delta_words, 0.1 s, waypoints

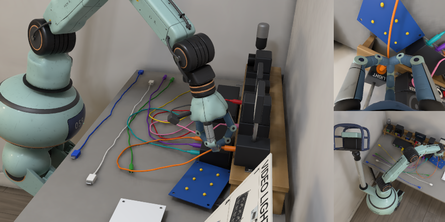R 147 543 883, 30 95 -10, 25 3 97, 0, tips 0 -7 133, 7 3 133, -3 5 132. Base. Camera 652, 1 45 89, 100 -3 0

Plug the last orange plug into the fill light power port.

R right 13 near 3 tipaway 0 open 38t500527471i467482454m530480454 B500500500
